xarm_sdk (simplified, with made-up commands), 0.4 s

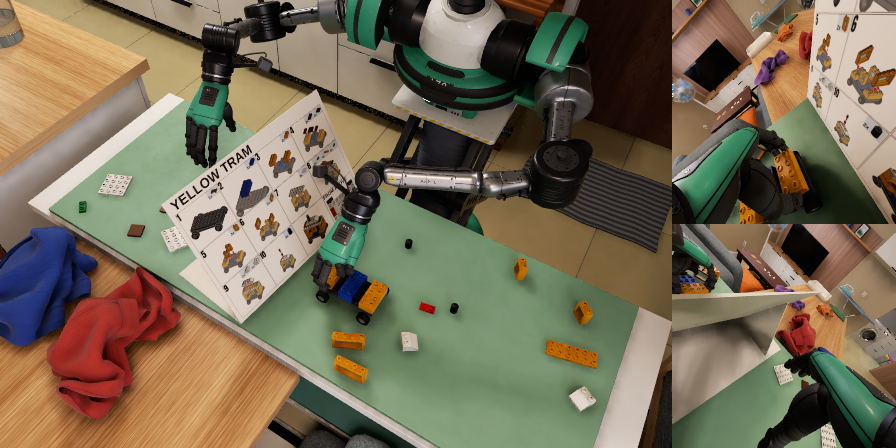R 496 -342 184, 0 0 -100, 97 24 0, 96, tips 15 -12 123, 21 106 124, 4 106 125, -13 107 122, -28 104 102. L 583 1 77, -1 -1 -100, -100 0 1, 57, tips 16 -12 124, 24 -84 125, 7 -84 125, -10 -43 56, -22 -42 51. Base. Camera 1113 334 1017, -53 -33 -78, -53 85 0
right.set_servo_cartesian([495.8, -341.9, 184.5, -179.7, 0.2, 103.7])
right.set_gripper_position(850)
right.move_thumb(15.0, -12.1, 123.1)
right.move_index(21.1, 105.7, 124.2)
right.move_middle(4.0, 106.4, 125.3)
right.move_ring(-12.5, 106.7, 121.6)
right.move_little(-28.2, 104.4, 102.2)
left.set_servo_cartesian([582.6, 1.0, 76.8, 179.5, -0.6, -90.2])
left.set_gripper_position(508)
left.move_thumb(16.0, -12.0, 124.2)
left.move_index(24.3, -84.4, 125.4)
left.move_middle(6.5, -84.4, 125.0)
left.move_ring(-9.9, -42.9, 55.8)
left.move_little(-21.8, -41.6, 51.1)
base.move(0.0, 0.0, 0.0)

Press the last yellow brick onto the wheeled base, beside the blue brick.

right.move_thumb(14.9, -12.0, 123.1)
right.move_index(21.1, 105.6, 124.2)
right.move_middle(3.9, 106.3, 125.3)
right.move_ring(-12.6, 106.7, 121.6)
right.move_little(-28.2, 104.3, 102.2)
left.set_servo_cartesian([583.5, 0.1, 70.0, 179.5, -0.3, -90.1])
left.set_gripper_position(377)
left.move_thumb(18.2, -47.0, 115.4)
left.move_index(22.8, -66.5, 123.4)
left.move_middle(5.8, -66.7, 121.5)
left.move_ring(-10.1, -43.2, 55.6)
left.move_little(-21.2, -41.2, 51.9)
base.move(0.1, 0.1, 0.0)
